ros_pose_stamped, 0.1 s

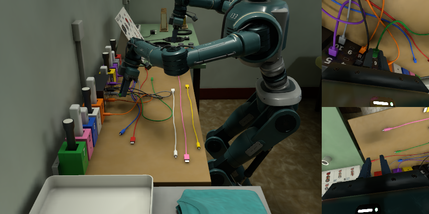R 401 -317 180, 21 3 -98, -15 99 -1, 26. L 567 166 72, 30 17 -94, -50 86 0, 16. Base. Camera 216 1451 638, 13 -89 -43, -99 -14 -2
right_pose: {position: {x: 0.4014, y: -0.3173, z: 0.1802}, orientation: {x: -0.075, y: 0.991, z: 0.005, w: 0.108}}
right_gripper: {position: 0.0255}
left_pose: {position: {x: 0.5668, y: 0.1656, z: 0.0722}, orientation: {x: -0.256, y: 0.951, z: 0.045, w: 0.170}}
left_gripper: {position: 0.0158}
base: {forward: 0.0000, left: 0.0000, turn_left: 0.000}

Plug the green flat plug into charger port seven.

right_pose: {position: {x: 0.4015, y: -0.3172, z: 0.1804}, orientation: {x: -0.075, y: 0.991, z: 0.005, w: 0.108}}
left_pose: {position: {x: 0.5717, y: 0.1675, z: 0.0592}, orientation: {x: -0.181, y: 0.968, z: 0.031, w: 0.173}}
left_gripper: {position: 0.0000}
base: {forward: 0.0000, left: 0.0002, turn_left: 0.000}
